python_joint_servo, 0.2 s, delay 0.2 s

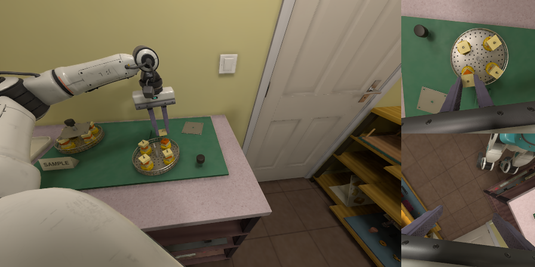R joints 147 52 -121 98 -55 103 -140, 400 -299 263, 0 0 -100, 0 100 0, 128. L joints 104 72 -93 102 -83 100 -98, 426 401 98, 0 0 -100, -79 62 0, 29. Torso joints 365. Base. Head 32 39. Camera 143 45 431, 66 41 -63, 52 -85 0
right.servo_j([2.572, 0.905, -2.103, 1.705, -0.965, 1.800, -2.437])
right.gripper.move(0.128)
left.servo_j([1.820, 1.261, -1.615, 1.772, -1.456, 1.743, -1.718])
left.gripper.move(0.029)
torso.move(0.365)
base.move(0.000, 0.000, 0.000)
head.move(0.550, 0.682)

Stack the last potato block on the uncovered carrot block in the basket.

left.servo_j([1.802, 1.263, -1.621, 1.777, -1.467, 1.721, -1.718])
left.gripper.move(0.025)
